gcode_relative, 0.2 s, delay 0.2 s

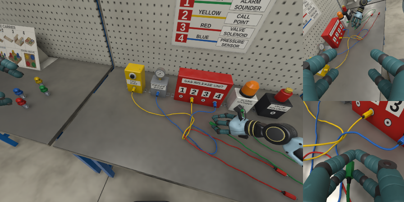R 462 -303 945, 62 47 -63, 58 -81 -3, 0, tips 19 -2 131, 19 7 133, -19 5 131, -19 -19 131. L 340 306 1280, 18 -87 -46, -93 0 -36, 51, tips 19 33 131, 19 -33 131, -19 -33 131, -19 33 131. Base. Head 0 48. Camera 130 0 1457, 67 0 -74, 0 -100 0

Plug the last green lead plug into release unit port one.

T1 G91 G1 X19.1 Y24.3 Z0.4 A-0.9 B-1.4 C-7.5 S0.0
T2 G91 G1 X0.0 Y0.0 Z0.0 A0.0 B0.0 C0.0 S50.8
